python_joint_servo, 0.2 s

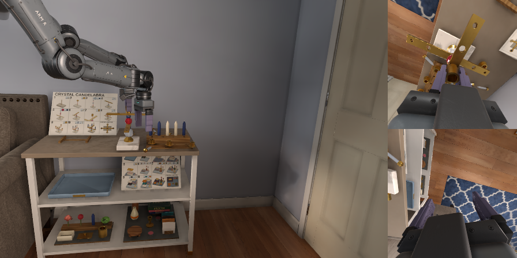R joints 25 -10 -21 60 -2 -86 26, 533 -34 949, 0 0 -100, 0 -100 0, 94. L joints 52 17 -24 23 -59 -55 -135, 611 331 963, 0 0 -100, 20 98 0, 30. Torso joints 659. Base. Camera 51 -1058 1225, 58 78 -24, 81 -59 5
right.servo_j([0.429, -0.173, -0.366, 1.045, -0.043, -1.506, 0.446])
right.gripper.move(0.094)
left.servo_j([0.912, 0.303, -0.424, 0.394, -1.030, -0.958, -2.363])
left.gripper.move(0.030)
torso.move(0.659)
base.move(0.000, 0.000, 0.000)

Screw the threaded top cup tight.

left.servo_j([0.912, 0.304, -0.421, 0.396, -1.034, -0.960, -2.356])
left.gripper.move(0.040)
